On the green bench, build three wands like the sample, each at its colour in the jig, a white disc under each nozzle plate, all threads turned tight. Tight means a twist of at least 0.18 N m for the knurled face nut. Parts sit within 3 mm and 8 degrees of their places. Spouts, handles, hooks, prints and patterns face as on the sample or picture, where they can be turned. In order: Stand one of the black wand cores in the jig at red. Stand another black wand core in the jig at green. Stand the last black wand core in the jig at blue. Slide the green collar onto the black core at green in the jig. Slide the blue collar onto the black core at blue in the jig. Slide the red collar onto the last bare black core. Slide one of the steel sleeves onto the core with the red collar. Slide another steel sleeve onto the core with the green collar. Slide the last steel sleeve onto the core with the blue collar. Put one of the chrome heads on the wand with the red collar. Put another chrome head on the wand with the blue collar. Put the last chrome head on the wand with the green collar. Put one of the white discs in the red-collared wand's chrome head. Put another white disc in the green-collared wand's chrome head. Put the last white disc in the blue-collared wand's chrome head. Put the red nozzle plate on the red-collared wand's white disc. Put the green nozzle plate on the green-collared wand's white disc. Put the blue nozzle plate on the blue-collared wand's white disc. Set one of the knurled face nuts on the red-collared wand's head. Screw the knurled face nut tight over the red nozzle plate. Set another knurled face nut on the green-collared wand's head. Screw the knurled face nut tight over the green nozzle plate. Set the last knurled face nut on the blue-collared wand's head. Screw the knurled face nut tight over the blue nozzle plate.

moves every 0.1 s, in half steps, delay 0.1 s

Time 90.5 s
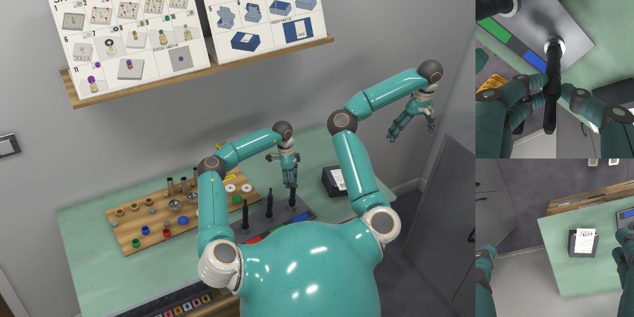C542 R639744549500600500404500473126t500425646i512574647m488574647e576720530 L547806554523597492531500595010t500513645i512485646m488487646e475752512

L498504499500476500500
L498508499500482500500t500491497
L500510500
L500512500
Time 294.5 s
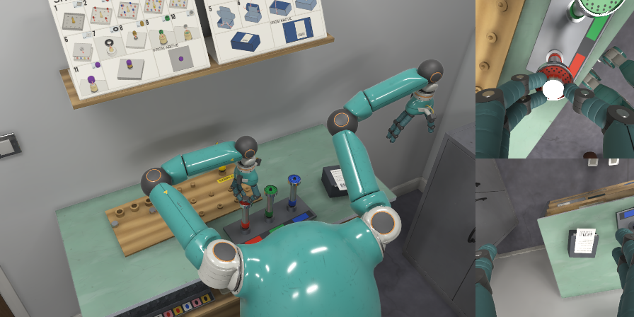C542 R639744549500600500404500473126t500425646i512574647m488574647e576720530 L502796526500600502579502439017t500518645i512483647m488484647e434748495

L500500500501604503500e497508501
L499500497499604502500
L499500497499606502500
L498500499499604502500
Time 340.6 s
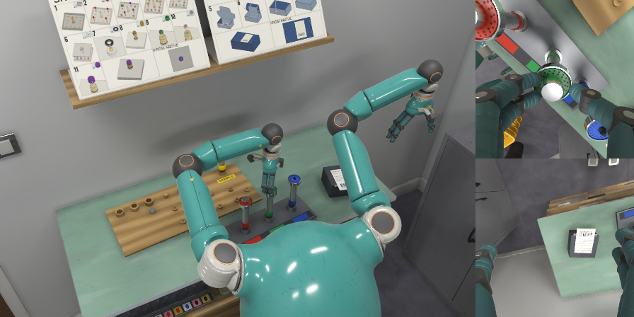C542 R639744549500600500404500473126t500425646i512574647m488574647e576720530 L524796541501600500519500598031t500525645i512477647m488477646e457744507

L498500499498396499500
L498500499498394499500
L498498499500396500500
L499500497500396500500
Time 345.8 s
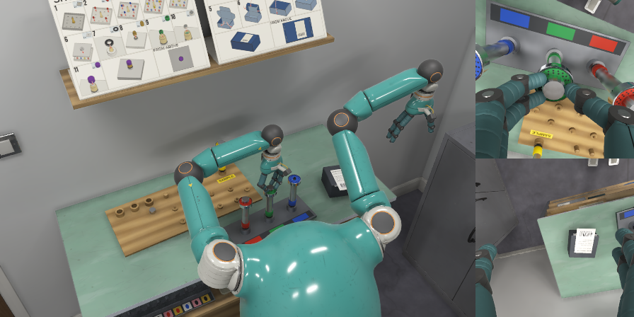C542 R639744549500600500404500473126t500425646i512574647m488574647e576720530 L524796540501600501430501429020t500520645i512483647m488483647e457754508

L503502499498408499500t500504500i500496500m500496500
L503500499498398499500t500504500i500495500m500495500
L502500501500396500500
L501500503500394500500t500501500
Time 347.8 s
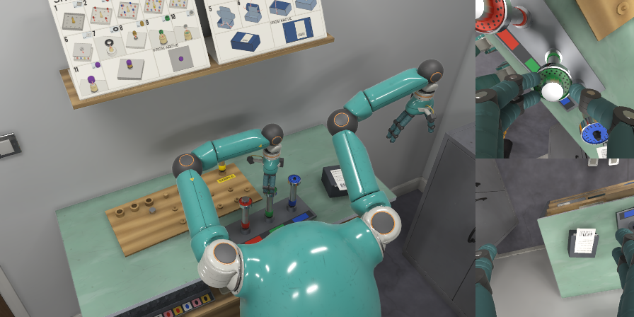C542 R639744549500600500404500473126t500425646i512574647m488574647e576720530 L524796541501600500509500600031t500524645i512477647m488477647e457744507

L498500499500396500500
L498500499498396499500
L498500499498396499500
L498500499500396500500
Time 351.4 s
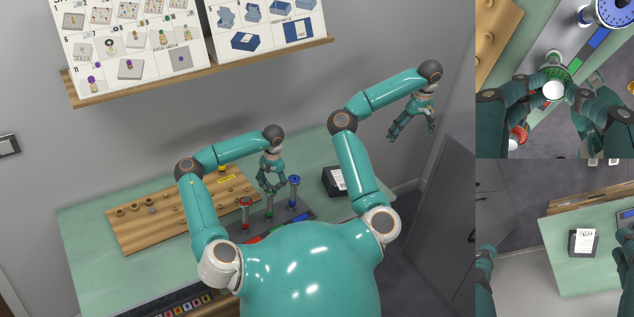C542 R639744549500600500404500473126t500425646i512574647m488574647e576720530 L525797540501600500585499448017t500518645i512484647m488484646e458750508

L499500497502606501500
L499500497500606500500
L498500499500606500500
L498500499500604500500
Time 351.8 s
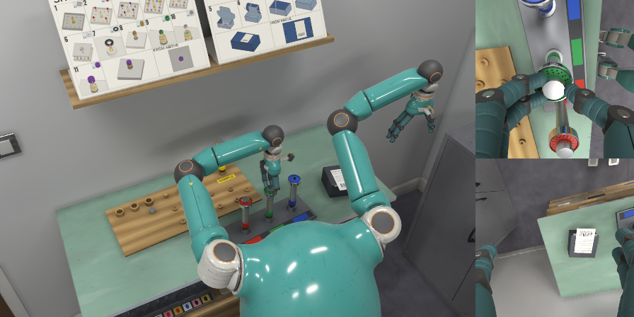C542 R639744549500600500404500473126t500425646i512574647m488574647e576720530 L525797539501600500523500403017t500518645i512484647m488484646e458752508

L498500499502604501500
L500500500502604501500
L498500499500606500500
L497500501500598500500
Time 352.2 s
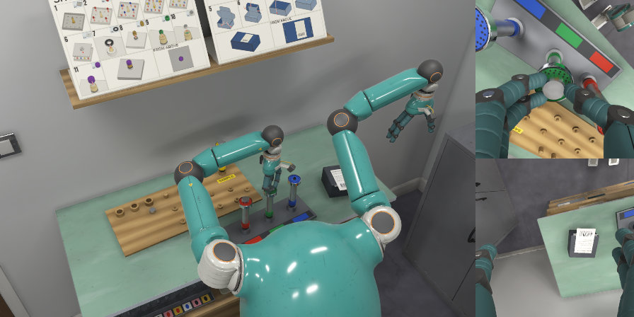C542 R639744549500600500404500473126t500425646i512574647m488574647e576720530 L524797539501600501448501415017t500518645i512483647m488484646e457753508

L497500501500562500500
L500500500
L500500500500496500500
hold
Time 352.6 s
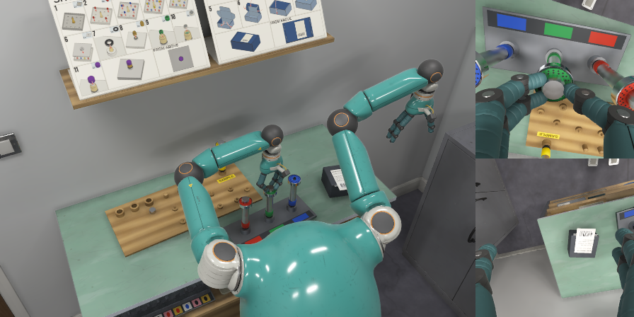C542 R639744549500600500404500473126t500425646i512574647m488574647e576720530 L524797540501600500421501439017t500518645i512483647m488485646e457754508

hold
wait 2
L500500500500498500500t500491497i500509497m500506498
L500500500500492500500t500497499i500503499m500502499
L500500500500476500500t500501500i500499500m500499500
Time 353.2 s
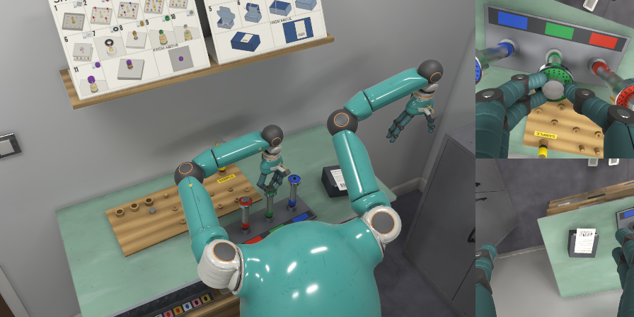C542 R639744549500600500404500473126t500425646i512574647m488574647e576720530 L524797540501600500423501436017t500518645i512483647m488485646e457754508

L501500498500456500500t500502500i500498500m500498500
L501500498500434500500t500503500i500497500m500497500
L502500501500416500500t500504500i500496500m500496500
L502500501498410499500t500504500i500495500m500495500
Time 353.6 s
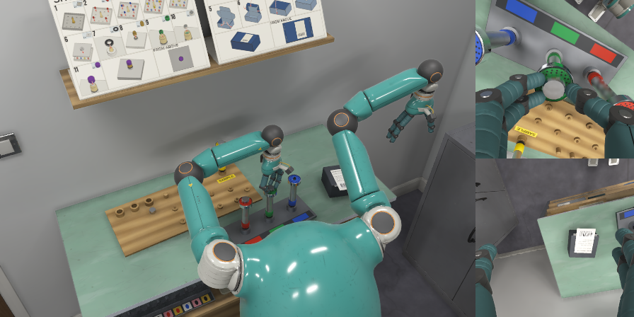C542 R639744549500600500404500473126t500425646i512574647m488574647e576720530 L524797539501600500441501420021t500520645i512481647m488482646e457754508

L502500501498410499500
L502500501500408500500
L501500503500410500500
L501500503500408500500
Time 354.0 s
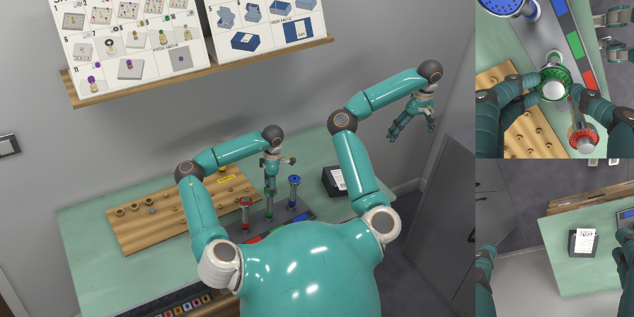C542 R639744549500600500404500473126t500425646i512574647m488574647e576720530 L525797540501600500512500401030t500524645i512476647m488477646e458753508

L501500503500408500500
L500500500500410500500
L500500500498416499500
L500500500498446499500
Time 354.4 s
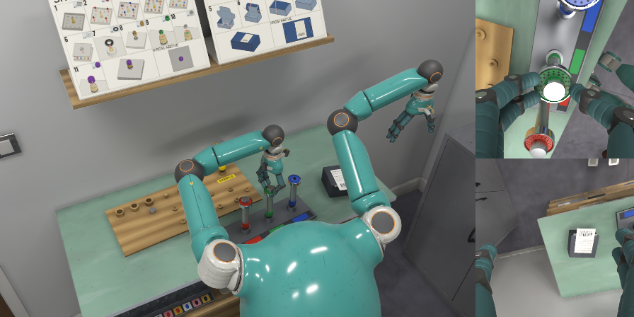C542 R639744549500600500404500473126t500425646i512574647m488574647e576720530 L525797540501600501565500424031t500524645i512476647m488477646e458751508

hold
hold
hold
L500498500t500496500i500506499m500505500
L501498503
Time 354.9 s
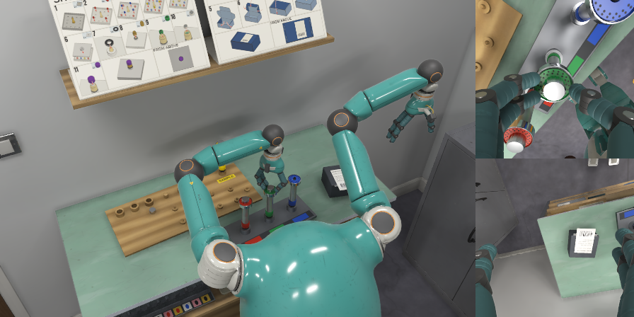C542 R639744549500600500404500473126t500425646i512574647m488574647e576720530 L525797540501600500586499449031t500524645i512476647m488477646e458751508

L501498503500502500500t500496500i500506500m500505500
L500500500t500496500i500505500m500505500
Lt500496500i500504500m500505500
Lt500501500i500505500m500499500
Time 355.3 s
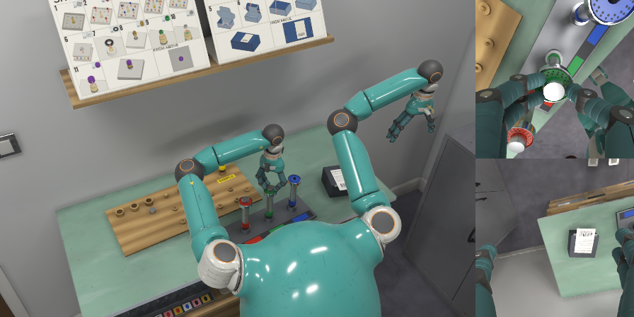C542 R639744549500600500404500473126t500425646i512574647m488574647e576720530 L525796540501600500586499448021t500520645i512483647m488482647e458751508

Li500505500m500499500
Lt500499500i500501500m500502500
Lt500485495i500508497m500512496
Lt500475489i500514493m500519492
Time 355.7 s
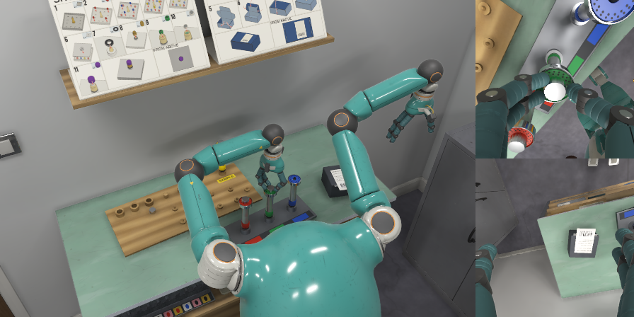C542 R639744549500600500404500473126t500425646i512574647m488574647e576720530 L525796540501600500586499448021t500522646i512486647m488482647e458751508

Lt500479490m500517493
Lt500477490i500516493m500519492
L500500500500502500500t500477489i500516493m500520491
L500500500500518500500m500521491
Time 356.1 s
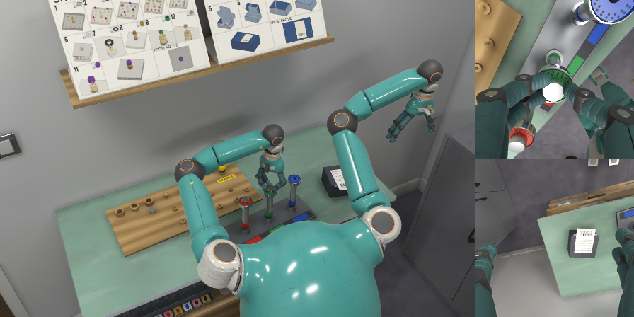C542 R639744549500600500404500473126t500425646i512574647m488574647e576720530 L525797540501600500585499448015t500518645i512487646m488483647e458751508

L501500498502534501500t500477489
L501500498500540500500
L501500498500542500500t500474487i500518492m500523490
L500500500500544500500t500471485i500521490m500525489
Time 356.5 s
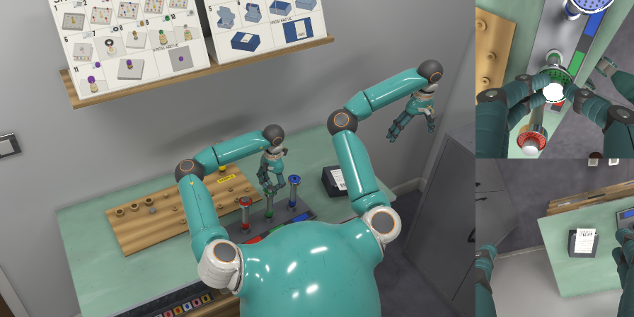C542 R639744549500600500404500473126t500425646i512574647m488574647e576720530 L525796540501600500571500429015t500517645i512487646m488484646e458751508

L500500500500544500500t500470483i500522489m500526488
L498500499500542500500
L498500499501540498500
L498500499501530498500
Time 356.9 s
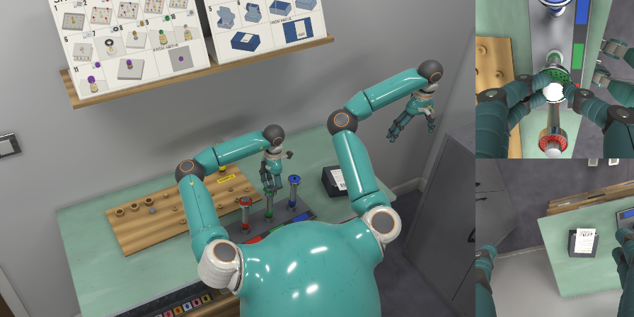C542 R639744549500600500404500473126t500425646i512574647m488574647e576720530 L525796540500600501545500411014t500517644i512488646m488484646e458752508

L500500500500520500500
L500500500500516500500
L500500500500516500500
L500500500498516499500
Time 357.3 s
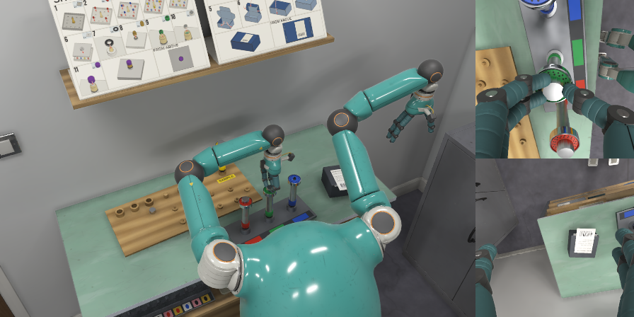C542 R639744549500600500404500473126t500425646i512574647m488574647e576720530 L525796540501600501532501405014t500517644i512488646m488484646e458752508

L500500500498516499500
L498500499500514500500
L498500499500514500500
L498500499500516500500
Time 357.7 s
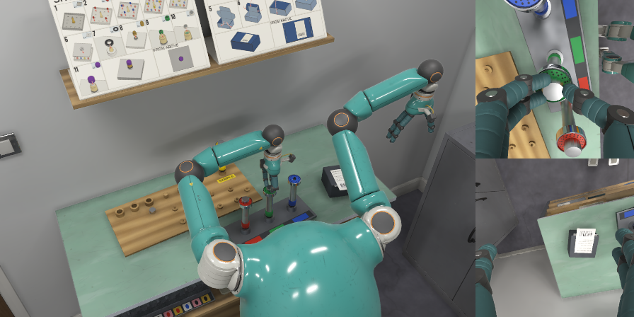C542 R639744549500600500404500473126t500425646i512574647m488574647e576720530 L525796540501600501522501403014t500517644i512488646m488484646e458753508

L500500500500516500500
L500500500500516500500
L500500500498516499500
L498500499498516499500
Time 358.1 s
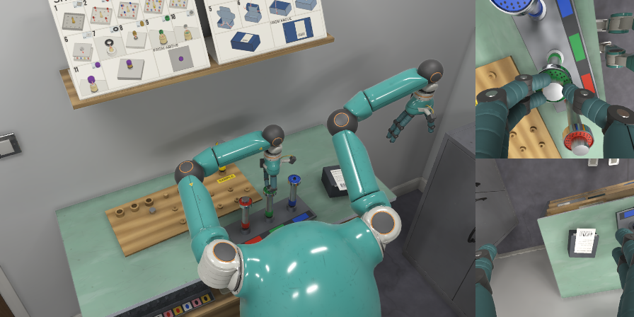C542 R639744549500600500404500473126t500425646i512574647m488574647e576720530 L525796540501600501510501401014t500517644i512488646m488484646e458753508

L498500499500516500500
L498502499500516500500
L500502500500516500500
L500500500500516500500
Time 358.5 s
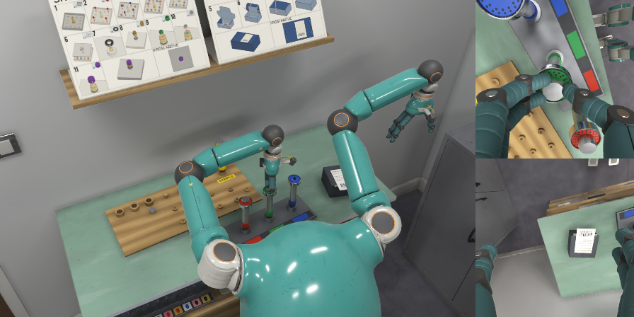C542 R639744549500600500404500473126t500425646i512574647m488574647e576720530 L525796540501600501500501400014t500517644i512488646m488484646e458753508

L500500500498516499500
L498500499498516499500
L498500499500516500500
L498500499500516500500
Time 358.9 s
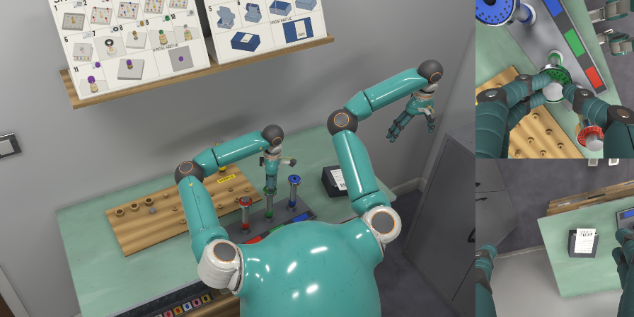C542 R639744549500600500404500473126t500425646i512574647m488574647e576720530 L525796540501600501489501401014t500517644i512487646m488484646e458753508

L500500500500496500500
hold
hold
hold
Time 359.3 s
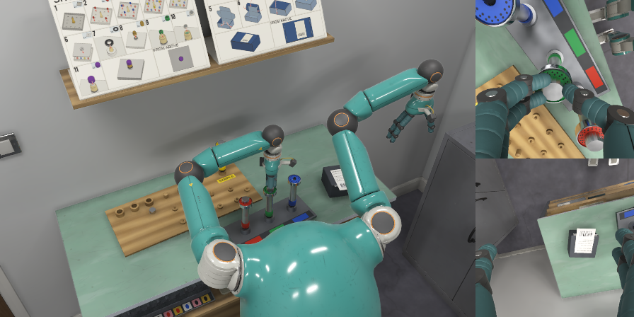C542 R639744549500600500404500473126t500425646i512574647m488574647e576720530 L525796540501600501490501400014t500517644i512488646m488484646e458753508

hold
L500500500498500499500t500479490i500516493m500519492
L500500500498498499500t500494498i500505498m500506498
L498498499500498500500t500501500i500499500m500499500
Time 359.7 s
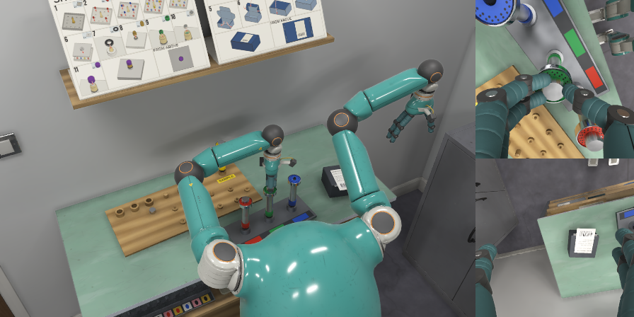C542 R639744549500600500404500473126t500425646i512574647m488574647e576720530 L525796540501600501490501400014t500517644i512488646m488484646e458753508

L496494501t500502500i500498500m500498500
L482478502500504500500t500502500i500497500m500497500e486470491
L464466504500502500500t500503500i500495500m500495500e472458484
L432476507500484500500t500507500i500490500m500493500e449474475
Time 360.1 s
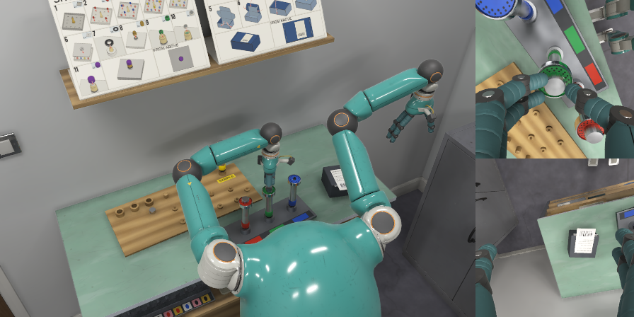C542 R639744549500600500404500473126t500425646i512574647m488574647e576720530 L522793540501600501490501400020t500520645i512484646m488481647e456751508

L403498510498462499500t500506500
L387510513498450499500
L388518511499444502500
L392524510499444502500
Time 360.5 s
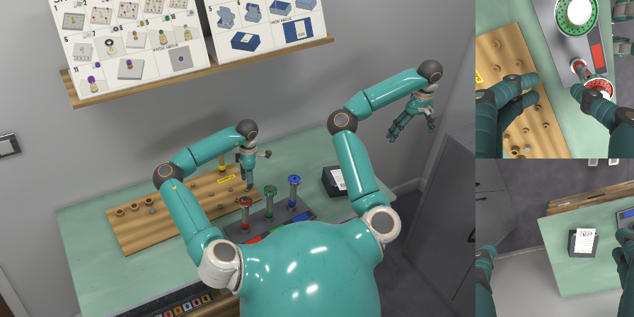C542 R639744549500600500404500473126t500425646i512574647m488574647e576720530 L501793542501600501519500402034t500526645i512475646m488475647e443748501

L393526513499444502500t500500501
L394530511500444500500
L394532511500444500500
L394532511499444502500
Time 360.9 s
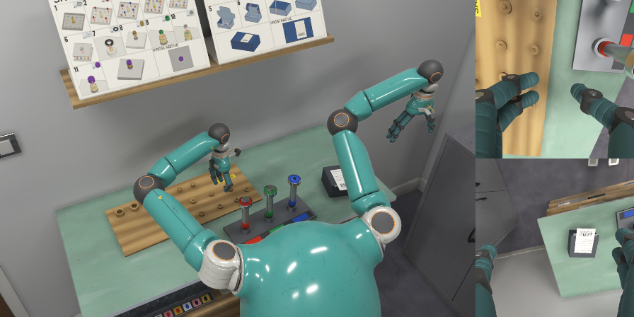C542 R639744549500600500404500473126t500425646i512574647m488574647e576720530 L478799545501600501558500419035t500527646i512475646m488475647e429751491

L394532511499444502500
L396536511500446500500
L396538511500446500500
L397540510499446502500e479508471
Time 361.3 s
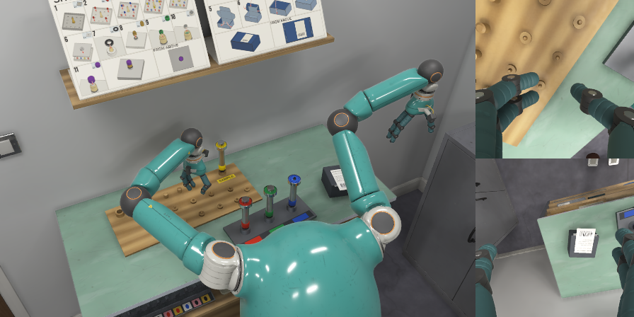C542 R639744549500600500404500473126t500425646i512574647m488574647e576720530 L455807547501600500586499450035t500526646i512475646m488475647e420755482

L397540510499446502500
L400542513500446500500
L399548510500446500500
L400550511501446503500
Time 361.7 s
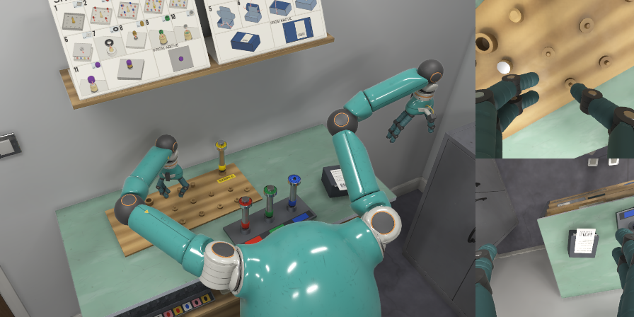C542 R639744549500600500404500473126t500425646i512574647m488574647e576720530 L432816550501600500599499489035t500526646i512475646m488475647e416758477

L407552509501452503500
L427554508500468500500
L447550506500486500500
L473530503
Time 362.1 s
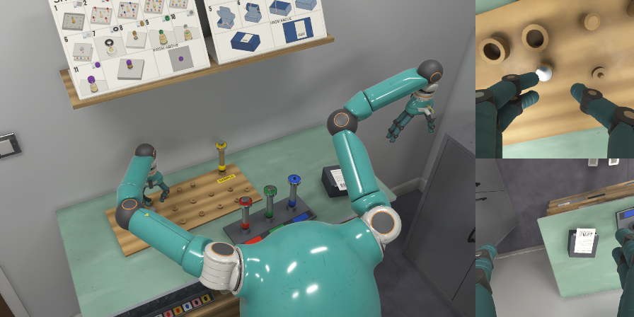C542 R639744549500600500404500473126t500425646i512574647m488574647e576720530 L414827552501600499598499519035t500526646i512475646m488475647e416763477

L493510502501500503500
hold
L501500498
L501502498
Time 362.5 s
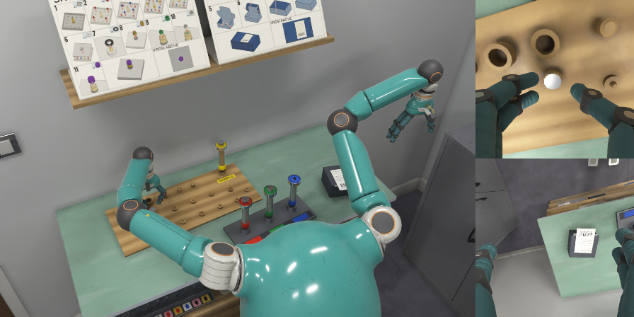C542 R639744549500600500404500473126t500425646i512574647m488574647e576720530 L412830552500600500598500519035t500526646i512475646m488475647e416765478

L499516496
L500530494500498500500
L500538494
L501534498
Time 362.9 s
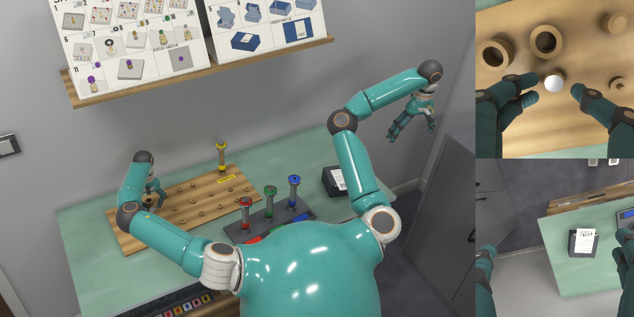C542 R639744549500600500404500473126t500425646i512574647m488574647e576720530 L412833551500600500598500520035t500526646i512475646m488475647e416766477

L500522500
hold
hold
hold
Lt500494500i500504501m500505500
